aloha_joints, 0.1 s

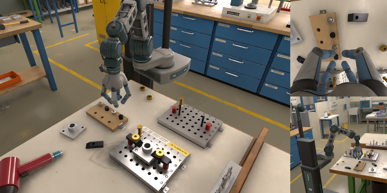R joints 97 -33 12 112 -1 57 -107, 196 -474 105, 1 1 -100, 72 70 1, 32, tips 0 -26 158, 26 0 158, 0 26 157, -26 0 158. Torso joints 582. Base. Camera 838 -917 703, -57 56 -60, 70 72 0
[1.691, -0.578, 0.206, 1.952, -0.016, 0.988, -1.872, 0.20, 0.000, -0.026, 0.158, 0.026, 0.000, 0.158, 0.000, 0.026, 0.157, -0.026, 0.000, 0.158, 0.582, 0.000, 0.000, 0.000]

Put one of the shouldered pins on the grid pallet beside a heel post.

[1.706, -0.559, 0.306, 1.968, -0.001, 0.869, -1.910, 0.20, 0.000, -0.026, 0.157, 0.025, 0.000, 0.157, 0.000, 0.026, 0.157, -0.025, 0.000, 0.157, 0.582, 0.000, 0.000, 0.000]
